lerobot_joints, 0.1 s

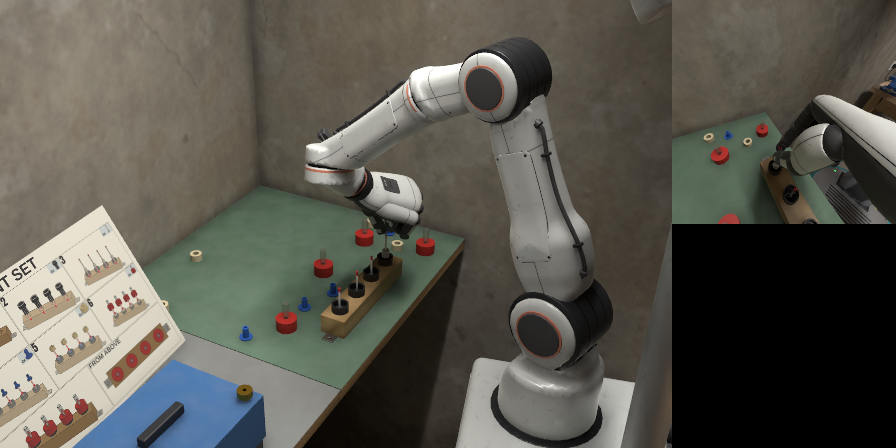R joints 29 16 115 -74 79 139, 405 -407 132, 15 -40 -90, -89 -46 5, 0, tips 22 55 177, 24 75 179, 9 64 89, -14 60 80, -31 60 72. Torso joints 568. Base. Camera 115 1012 959, 24 -84 -49, -96 -27 -1
{"j1.pos": 28.6, "j2.pos": 15.7, "j3.pos": 114.7, "j4.pos": -74.0, "j5.pos": 79.3, "j6.pos": 138.6, "grip.pos": 0, "thumb_x.pos": 21.5, "thumb_y.pos": 54.7, "thumb_z.pos": 176.7, "index_x.pos": 23.7, "index_y.pos": 74.6, "index_z.pos": 178.8, "middle_x.pos": 9.1, "middle_y.pos": 64.3, "middle_z.pos": 89.0, "ring_x.pos": -14.1, "ring_y.pos": 60.2, "ring_z.pos": 79.7, "little_x.pos": -31.3, "little_y.pos": 59.7, "little_z.pos": 72.1, "t1.pos": 568.4, "forward.pos": 0.0, "left.pos": 0.0, "turn_left.pos": 0.0}

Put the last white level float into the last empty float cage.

{"j1.pos": 28.7, "j2.pos": 16.1, "j3.pos": 114.8, "j4.pos": -74.0, "j5.pos": 78.7, "j6.pos": 139.2, "grip.pos": 0, "thumb_x.pos": 23.2, "thumb_y.pos": 65.8, "thumb_z.pos": 173.4, "index_x.pos": 25.3, "index_y.pos": 63.9, "index_z.pos": 174.5, "middle_x.pos": 9.2, "middle_y.pos": 64.3, "middle_z.pos": 88.9, "ring_x.pos": -14.2, "ring_y.pos": 59.7, "ring_z.pos": 80.3, "little_x.pos": -30.7, "little_y.pos": 59.7, "little_z.pos": 71.9, "t1.pos": 568.4, "forward.pos": 0.2, "left.pos": 0.0, "turn_left.pos": 0.0}
